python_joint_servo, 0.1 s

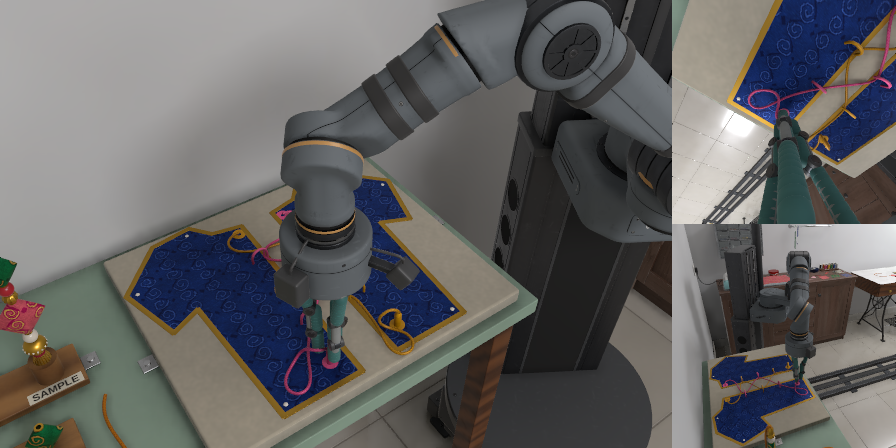R joints 18 62 42 83 -17 65 -29, 285 -473 38, 0 0 -100, -93 -36 0, 13. Torso joints 653. Base. Camera 801 -478 715, -74 2 -67, 5 100 -2
arm.servo_j([0.320, 1.077, 0.728, 1.445, -0.302, 1.131, -0.504])
arm.gripper.move(0.013)
torso.move(0.653)
base.move(0.000, 0.000, 0.000)

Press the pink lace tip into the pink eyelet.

arm.servo_j([0.330, 1.062, 0.669, 1.441, -0.325, 1.191, -0.516])
arm.gripper.move(0.030)
